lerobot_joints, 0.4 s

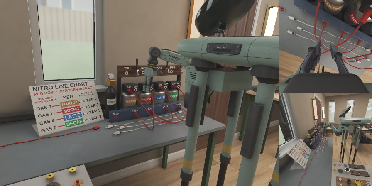R joints 59 107 -63 121 113 -97 44, 609 50 991, 12 5 -99, 41 -91 0, 29. Torso joints 600. Base. Camera -389 707 1271, 83 -49 -25, -50 -87 5
{"j1.pos": 59.4, "j2.pos": 107.0, "j3.pos": -63.0, "j4.pos": 121.1, "j5.pos": 113.4, "j6.pos": -97.3, "j7.pos": 43.7, "grip.pos": 24, "t1.pos": 600.4, "forward.pos": 0.0, "left.pos": 0.0, "turn_left.pos": 0.0}

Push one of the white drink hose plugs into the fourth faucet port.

{"j1.pos": 46.8, "j2.pos": 104.3, "j3.pos": -64.8, "j4.pos": 124.8, "j5.pos": 112.9, "j6.pos": -94.5, "j7.pos": 29.2, "grip.pos": 24, "t1.pos": 599.7, "forward.pos": 0.0, "left.pos": 0.0, "turn_left.pos": 0.0}
